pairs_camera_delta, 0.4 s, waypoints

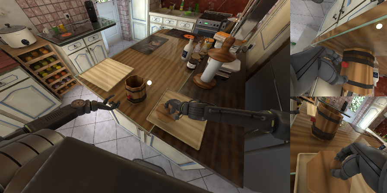R 136 81 586, -23 56 79, -28 -82 50, 22, tips 13 21 104, 20 55 106, 5 56 105, -8 34 48, -18 34 44. L -191 17 638, 65 -66 38, -58 -75 -31, 40, tips 12 -13 105, 20 -65 105, 5 -65 106, -8 -34 55, -18 -33 50. Base. Head 18 52. Camera 611, 0 -61 -79

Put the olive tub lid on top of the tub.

R: position x=-28 y=-87 z=-73 rotation rx=-0.1 ry=+0.1 rz=+0.0 grip=-15 thumb thumb_x=+1 thumb_y=+15 thumb_z=-4 index index_x=-1 index_y=-8 index_z=-2 middle middle_x=+0 middle_y=-6 middle_z=-2 ring ring_x=+0 ring_y=+0 ring_z=+0 little little_x=+0 little_y=+1 little_z=-1 | L: position x=+0 y=+0 z=+0 thumb thumb_x=+0 thumb_y=+0 thumb_z=+0 index index_x=+0 index_y=+1 index_z=+0 middle middle_x=+0 middle_y=+0 middle_z=+0 ring ring_x=+0 ring_y=+0 ring_z=+0 little little_x=+0 little_y=+0 little_z=+0 | base forward=+0 left=+0 turn_left=+0.0 | head pan=-0.1 tilt=-0.1
